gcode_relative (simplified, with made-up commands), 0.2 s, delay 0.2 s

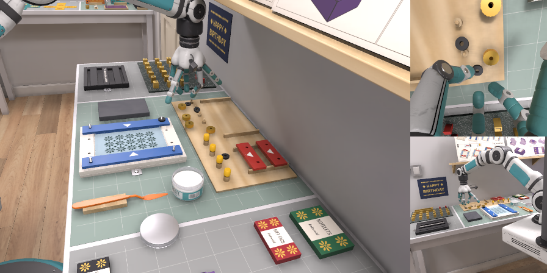R 724 84 50, 0 0 -100, -18 98 0, 30, tips 0 -23 147, 113 -36 129, 13 19 147, -14 19 147, -113 -37 129. Base. Camera 230 -668 462, 51 66 -55, 81 -58 6

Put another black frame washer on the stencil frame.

G91 G1 X-0.1 Y0.3 Z-11.1 A-0.1 B0.1 C1.0 S30.4
